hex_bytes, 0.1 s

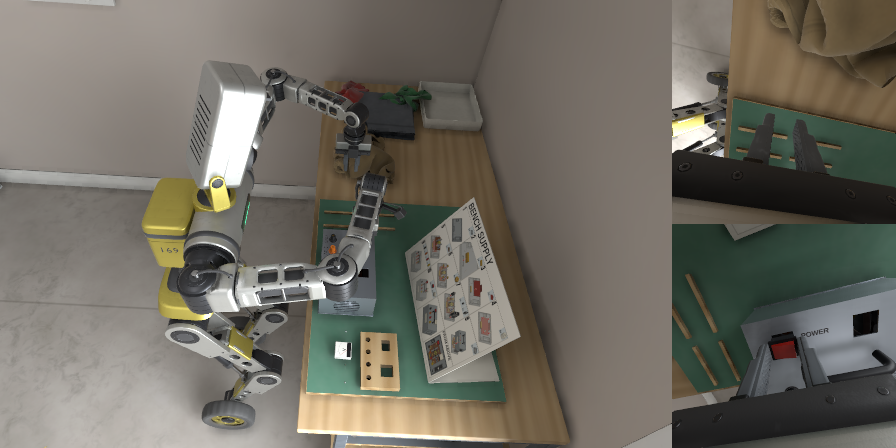R 140 1024 818, 0 100 0, -3 0 -100, 32. L 105 1024 1115, 0 100 0, 100 0 -3, 23. Base. Camera 1988, 4 76 64, 100 -5 0

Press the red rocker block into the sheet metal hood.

8047FF816800800800FF3800800800800800800C95800800800
